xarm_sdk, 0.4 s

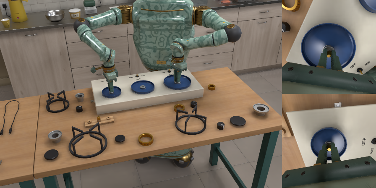R 489 -245 87, -1 0 -100, -84 -54 1, 13. L 332 115 86, 0 -1 -100, -70 -72 1, 13. Base. Camera 1862 205 947, -83 -17 -53, -18 98 -4
right.set_servo_cartesian([489.2, -245.2, 87.0, 179.5, 0.1, -57.6])
right.set_gripper_position(98)
left.set_servo_cartesian([331.9, 114.7, 86.1, 179.7, -0.2, -44.1])
left.set_gripper_position(98)
base.move(0.0, 0.0, 0.0)

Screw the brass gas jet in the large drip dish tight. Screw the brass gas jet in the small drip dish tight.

right.set_servo_cartesian([490.2, -243.4, 87.5, 180.0, -0.6, -107.5])
right.set_gripper_position(0)
left.set_servo_cartesian([332.4, 117.0, 86.7, 180.3, 0.0, -94.2])
left.set_gripper_position(0)
base.move(-0.1, 0.0, 0.0)
